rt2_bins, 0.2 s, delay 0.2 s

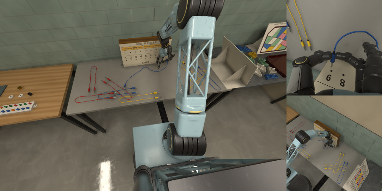R 792 -156 95, 3 -29 -96, -7 95 -29, 7, tips 0 -18 157, 30 95 176, 0 13 159, -30 95 176. Base. Camera 8 193 781, 52 -8 -85, -14 -99 0

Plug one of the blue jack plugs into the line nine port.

0 131 128 126 128 129 129 255 128 128 128 128 128 128 128 128 128 128 128 128 128 128 128
